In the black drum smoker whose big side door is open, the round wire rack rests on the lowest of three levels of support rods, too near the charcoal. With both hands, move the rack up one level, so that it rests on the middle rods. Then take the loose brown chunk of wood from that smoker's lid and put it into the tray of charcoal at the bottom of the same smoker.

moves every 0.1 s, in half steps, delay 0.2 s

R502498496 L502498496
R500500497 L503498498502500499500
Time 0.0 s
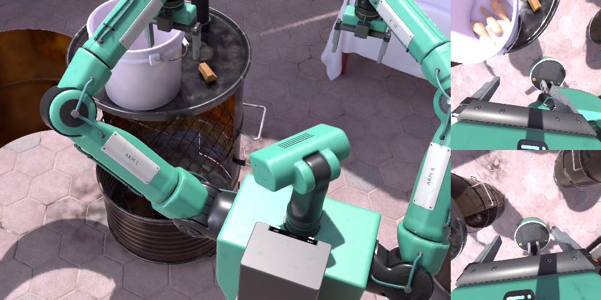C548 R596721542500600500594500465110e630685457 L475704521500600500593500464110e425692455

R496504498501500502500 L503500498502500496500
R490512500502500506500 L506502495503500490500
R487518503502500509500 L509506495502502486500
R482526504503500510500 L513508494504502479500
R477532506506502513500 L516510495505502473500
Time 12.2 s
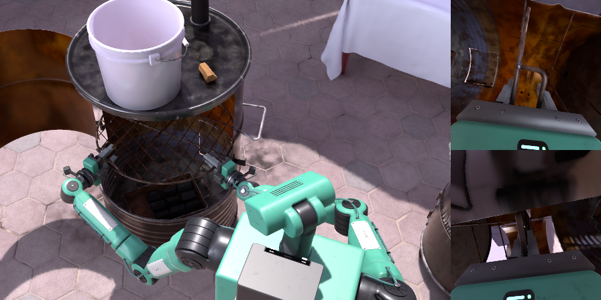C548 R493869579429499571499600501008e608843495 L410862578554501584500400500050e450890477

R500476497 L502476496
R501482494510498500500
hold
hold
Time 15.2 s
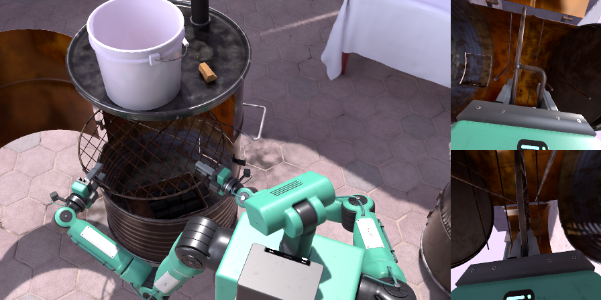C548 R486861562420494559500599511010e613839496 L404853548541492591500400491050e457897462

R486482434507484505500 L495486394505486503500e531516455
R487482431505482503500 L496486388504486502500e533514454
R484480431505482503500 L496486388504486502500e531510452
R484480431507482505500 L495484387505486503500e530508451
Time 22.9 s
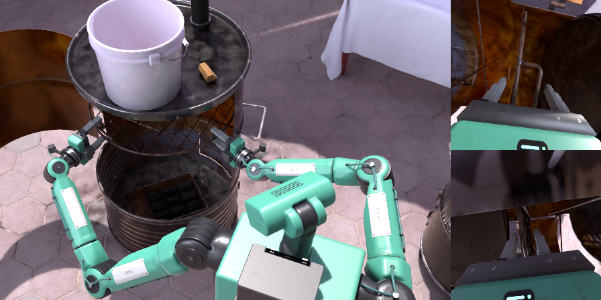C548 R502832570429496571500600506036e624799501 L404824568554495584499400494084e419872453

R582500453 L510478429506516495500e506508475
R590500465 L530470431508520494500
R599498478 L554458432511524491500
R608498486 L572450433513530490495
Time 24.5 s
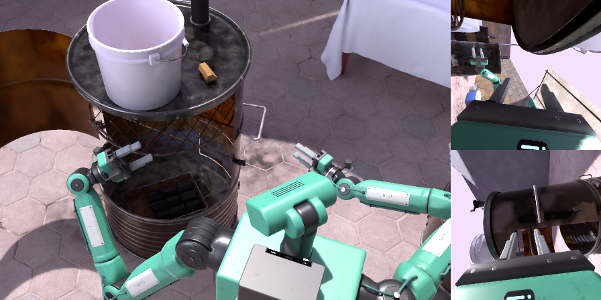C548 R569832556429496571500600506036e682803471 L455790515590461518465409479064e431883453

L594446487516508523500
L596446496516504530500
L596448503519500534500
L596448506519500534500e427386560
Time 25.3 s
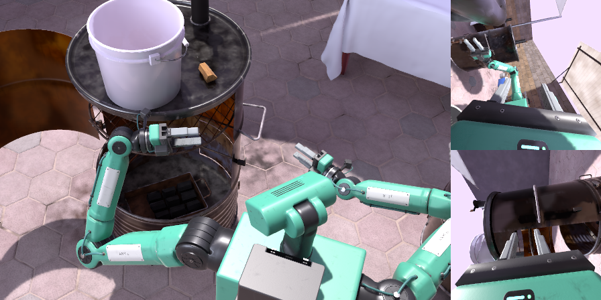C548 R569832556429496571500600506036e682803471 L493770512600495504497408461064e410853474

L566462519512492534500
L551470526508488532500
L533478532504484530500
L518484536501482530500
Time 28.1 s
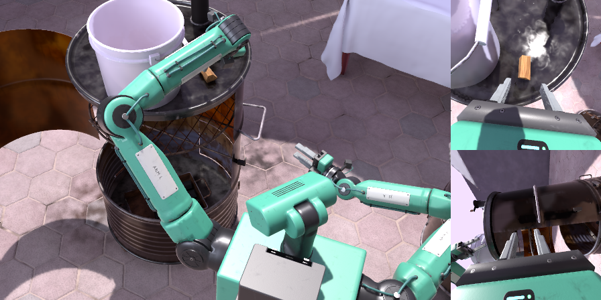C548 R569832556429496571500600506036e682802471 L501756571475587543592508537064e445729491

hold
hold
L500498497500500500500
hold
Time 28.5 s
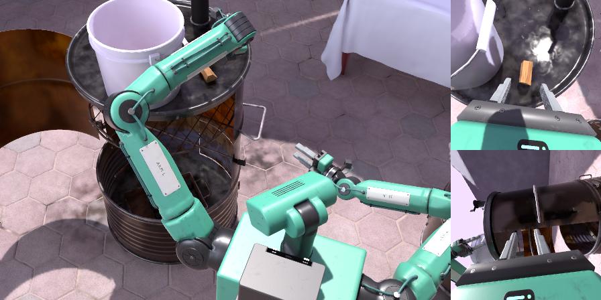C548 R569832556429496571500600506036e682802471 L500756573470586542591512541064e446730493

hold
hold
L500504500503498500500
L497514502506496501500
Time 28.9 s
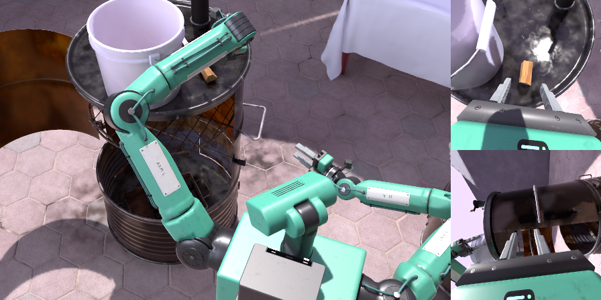C548 R569832556429496571500600506036e682803471 L500756573470586541591512541064e446730493

L493526508510494500500
L490536510513494500500
L487544516513494500500
L486544518510494500500
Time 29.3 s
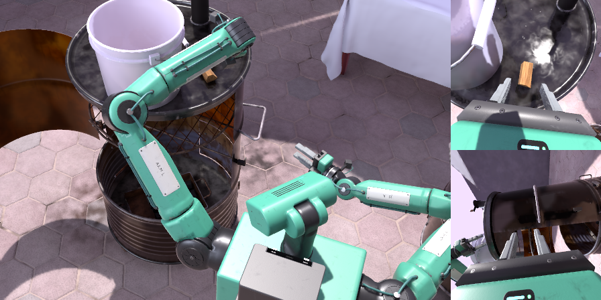C548 R569832556429496571500600506036e682803471 L499761575468583546589509545064e444731493

L486540518507496499500
L487532516
L490520510
L495510504
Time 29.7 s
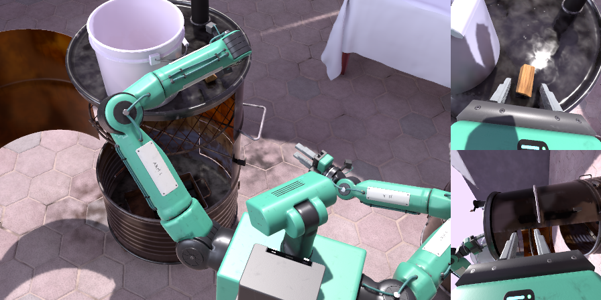C548 R569832556429496571500600506036e682803471 L496769579467581549588507548064e442733494

L500504500
hold
hold
L500496497500500500460
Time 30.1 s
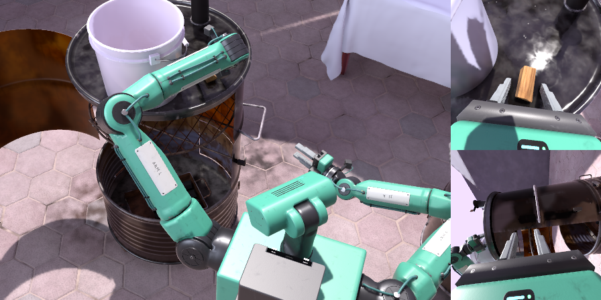C548 R569832556429496571500600506036e682802471 L495772581467581549588507548064e441735495

L500496497500500500460
L500496497500500500466
hold
hold
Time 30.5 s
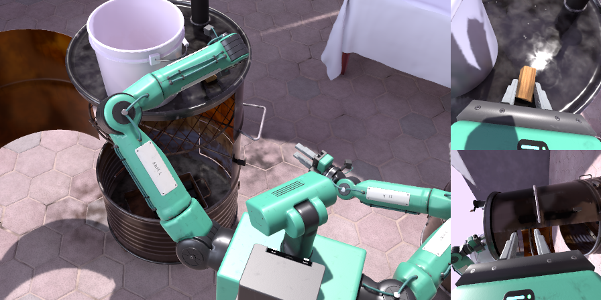C548 R569832556429496571500600506036e682803471 L495772581467581549588507548035e441735495

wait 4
L502490496
L503482495
L507466489
L510456484
L518448471500502497500
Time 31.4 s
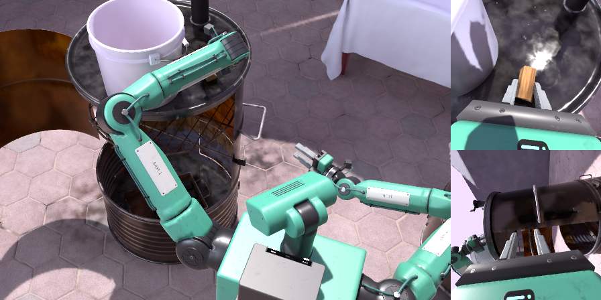C548 R569832556429496571500600506036e682803471 L496770580467581549588507548035e442733494

L528452458499504496500
L538462442498506491500
L550478430499508488500e494496487
L557492417498510484500
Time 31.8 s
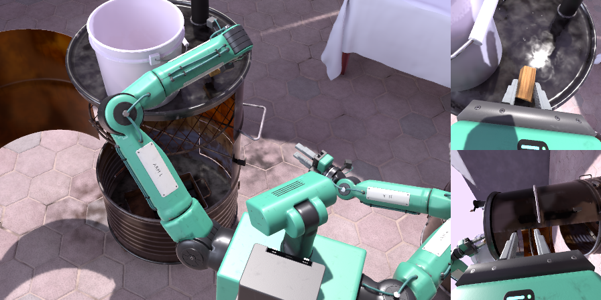C548 R569832556429496571500600506036e682803471 L500760573470582549589505546035e443730490

L561502409495512481500
L564504404495512481500
L564506404495512481500
L559510410495510481500
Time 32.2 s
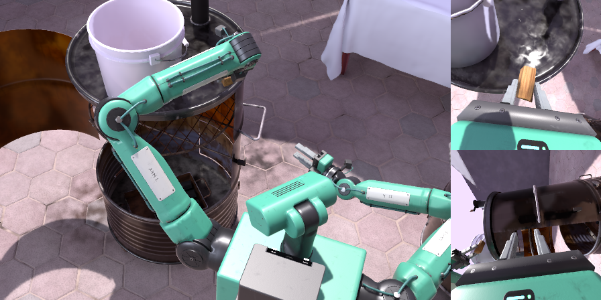C548 R569832556429496570500600506036e682803471 L512759556484585549592495539035e440730486

L551518416494508482500
L531534430494504487500e485510497
L506550447494500492500e477518503
L480570468493494498500e472524507
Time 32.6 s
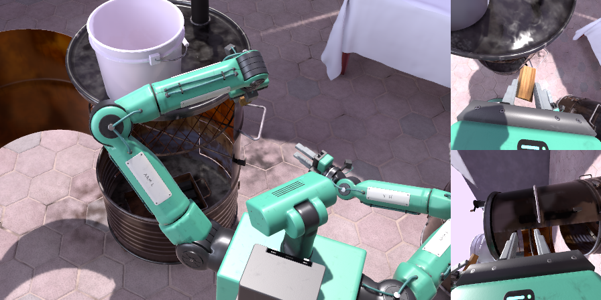C548 R569832556429496571500600506036e682803471 L522761540496588548593486533035e438729483

L461584483492488503500e471528508
L450592491494486505500e467534510
L445594495492484506500e469536512
L444594493493484508500e470538514
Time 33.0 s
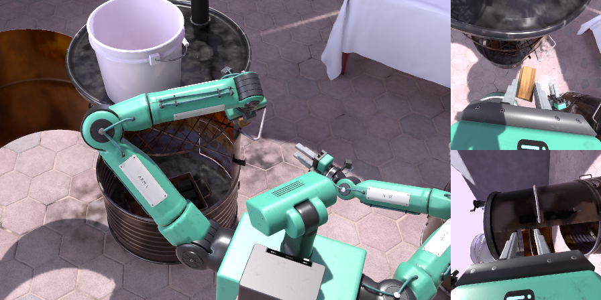C548 R569832556429496571500600506036e682803471 L518778532495590543591486539035e430736483

L444594493493484508500
L445594495493484508500
L445594495493484508500
L444594493493484508500e472546519
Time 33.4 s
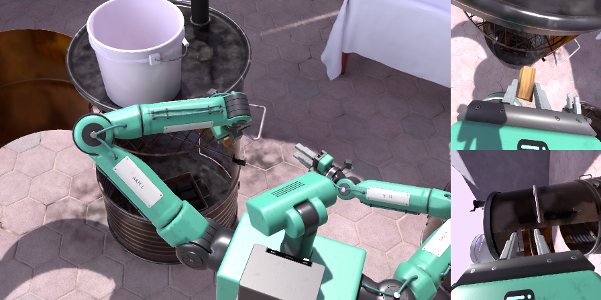C548 R569832556429496571500600506036e682803471 L506798532486592538586492550035e423745486

L444594493493484508500e470552521
L445594495493484508500
L447594494493486508500
L447592494495486507500
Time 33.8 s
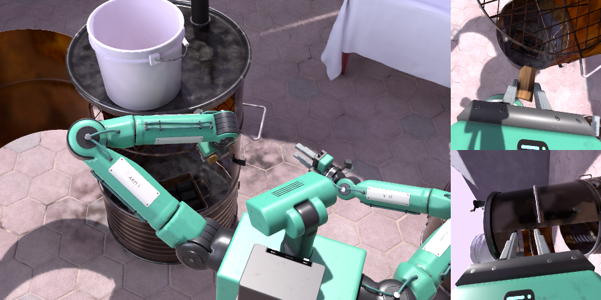C548 R569832556429496571500600506036e682803471 L496816532479592532581499559035e419752489

L445592492495484507500
L444592493493484508500e478560515
L445592495493484508500e477564513
L445594495493484508500
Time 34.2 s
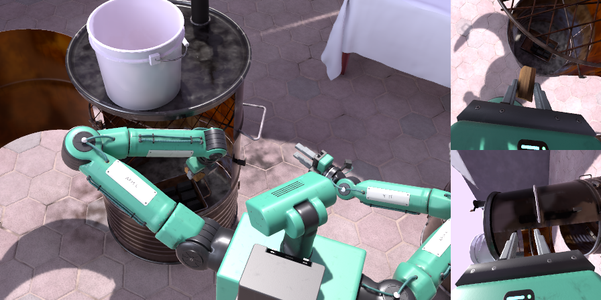C548 R569832556429496571500600506036e682803471 L482839531470592524573506568035e412767492

L447590494495486507500
L454578493495488507500
L462562494497490505500
L473542495498492504500
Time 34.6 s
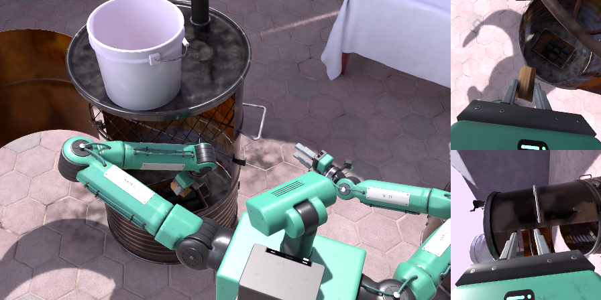C548 R569832556429496571500600506036e682803471 L472857531464592517565512575035e408777493

L485526497500494503500
L493510498
hold
hold
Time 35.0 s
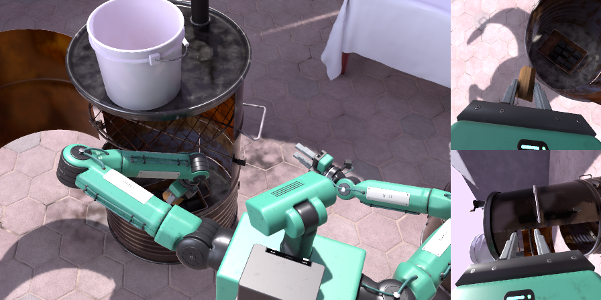C548 R569832556429496571500600506036e682803471 L466868530460591512560516579035e407783493

L500498497
R502508499e498508501 L500508497e501510502
R502524499e498524501 L499524498e501526502
R502540499e498542501 L499540498e502538503
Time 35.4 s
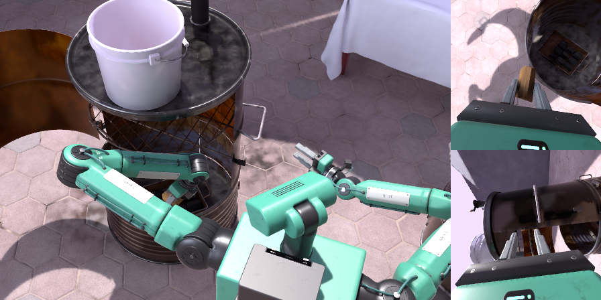C548 R569832556429496571500600506036e682803471 L466868530460591512560516579035e407784493

R500548497e498552501 L502548499e503542508
R500548497e498552501 L502546499e503542508
R500540497e498542501 L500538500500500500500e502536503
R500534497e500538500 L500532500e502538499
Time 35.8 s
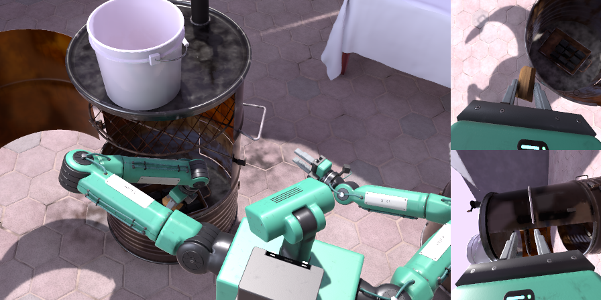C548 R569842556429496571500600506036e682812471 L466878530460591512560516579035e407792494

R502526499e500532500 L500524497e499538496
L500510497
hold
R500496497
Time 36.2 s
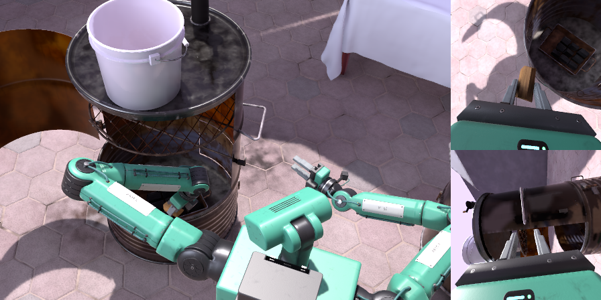C548 R569849556429496571500600506036e682818471 L466884530460591512560516579035e407799493

hold
hold
L497500502502500499500
L493502508505502496500
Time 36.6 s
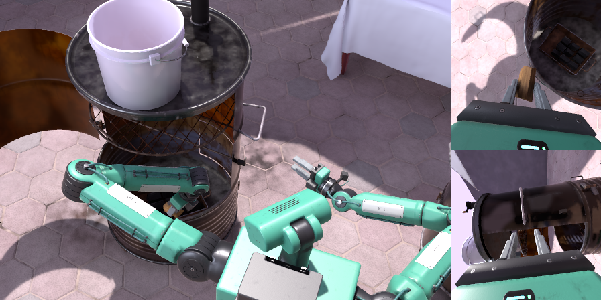C548 R569848556429496571500600506036e682818471 L466884530460591512560516579035e407799493

L490506516508504491500
L487508523513506487500
L482512532518506484500
L475514540522508483500
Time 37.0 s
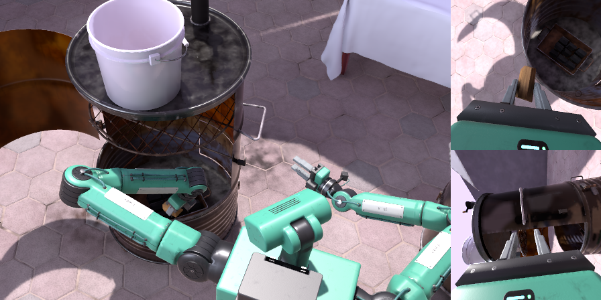C548 R569848556429496570500600506036e682818471 L464886533465592516562510578035e403803487

L470518546524508479500
L468518550526510475500
L467518552527510473500
L468518550527510473500
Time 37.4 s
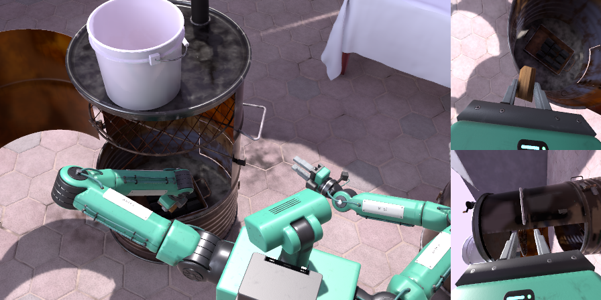C548 R569848556429496571500600506036e682818471 L459889542479592532566489574035e404789479

L470518552527510473500
L470516552529510475500
L468514550529510475500
L468514550527510473500
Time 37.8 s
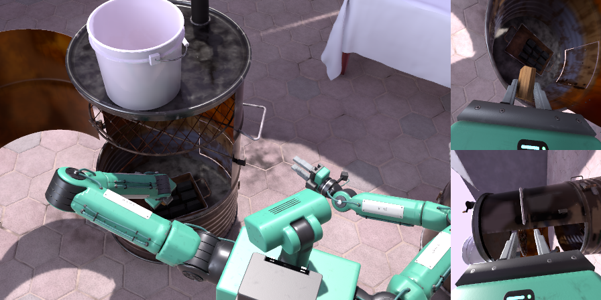C548 R569848556429496570500600506036e682818471 L453893552497587549567466566035e403786475

L470516552527510473500
L472518552527508476500
L478524553523506484500
L483530556519504492500
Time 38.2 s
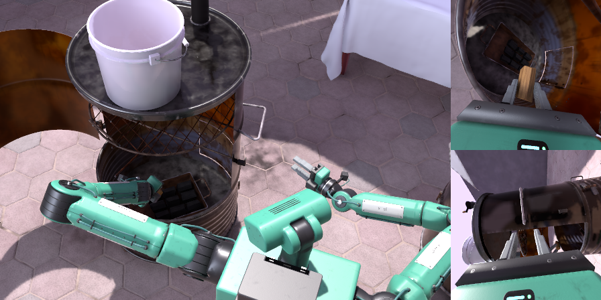C548 R569848556429496571500600506036e682818471 L445897564519572566561439550035e397799467

L493540562516500500500
L500546568512496509500
L510554574508492519500
L514562576504490528500
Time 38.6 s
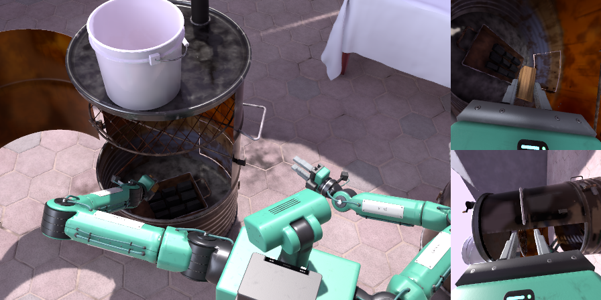C548 R569848556429496571500600506036e682818471 L442905577523562575559430540035e396815472

L514568573499488531500
L509570567498488532500
L499570554492490532500
L488570543487492528500
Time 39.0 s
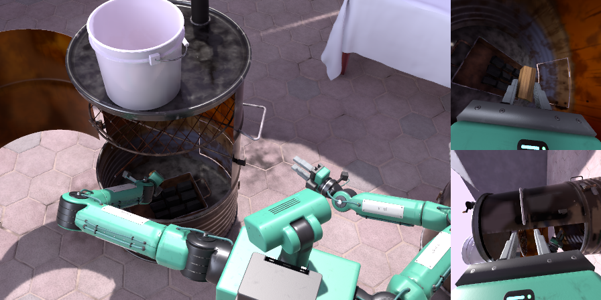C548 R569848556429496571500600506036e682818471 L444917591509563577567439542035e401825486

L475572530481496528500
L465572520475498527500
L455572510471500525500
L450570504469502522500
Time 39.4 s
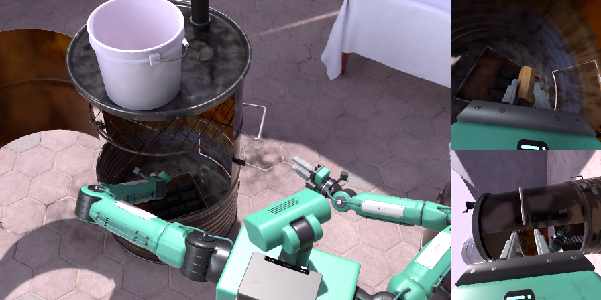C548 R569848556429496571500600506036e682818471 L440935602489572569577462552035e412837502

L447572501468504520500
L447570501468504520500
L453562502470502521500
L456554502474502518500
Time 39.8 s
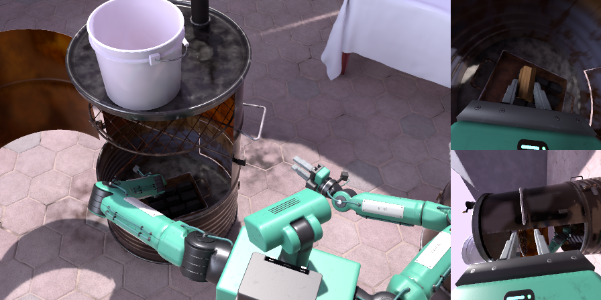C548 R569848556429496571500600506036e682818471 L430951603478583551582487556035e420843511

L463546498478502515500
L472534499484502512500
L482522499489502509500
L487514500492500506500
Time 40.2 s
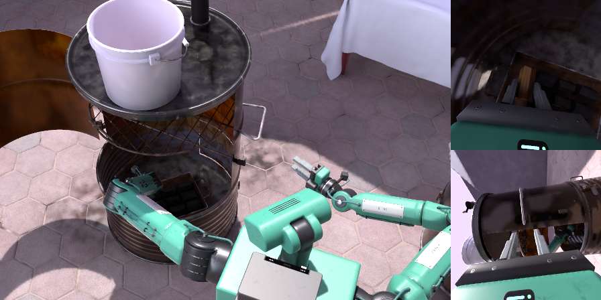C548 R569848556429496571500600506036e682818471 L421963603469588536583506556035e429850517

hold
hold
hold
hold
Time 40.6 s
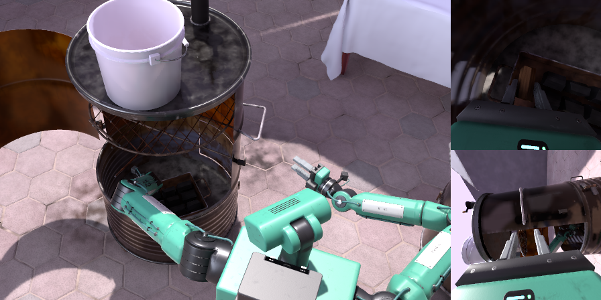C548 R569848556429496571500600506036e682818471 L419966603466588532583512555035e432853519

hold
L497496500
hold
L500496500
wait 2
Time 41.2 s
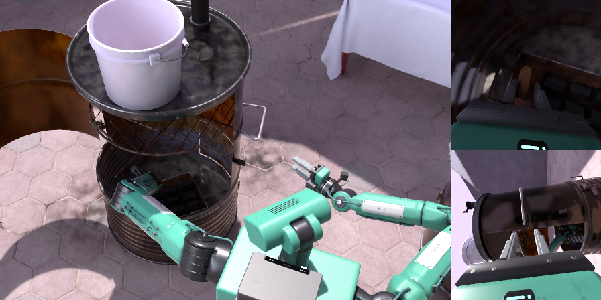C548 R569848556429496571500600506036e682818471 L419966603466588532583512555035e432853519

L502506499
L503518498501500502500
L506534495
L506544495501498502500e536536510
L503548498e542544508
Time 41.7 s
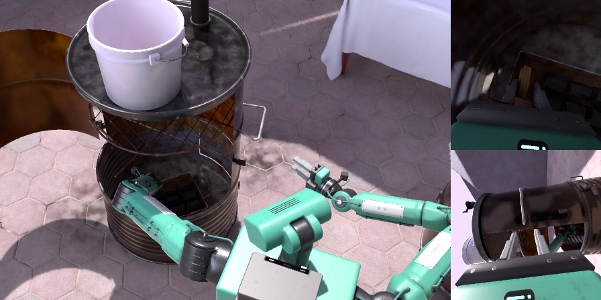C548 R569848556429496571500600506036e682818471 L419969603465588532583512555035e434856519

L502548499501500502500e545550505
L500544497e542548502
L502534499
L502520499
